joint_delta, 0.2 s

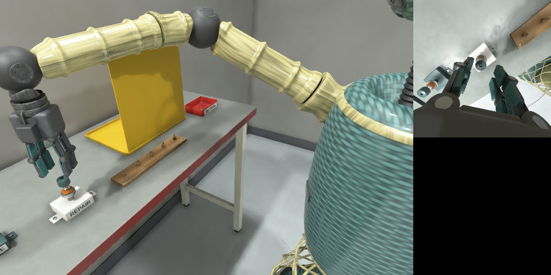R joints 120 7 71 73 122 86 -44, 800 146 143, 0 0 -100, -97 -23 0, 45. Torso joints 444. Base. Camera 334 537 502, 21 -83 -52, -98 -22 -4

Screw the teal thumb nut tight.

R519515513542482474491539 B500500500
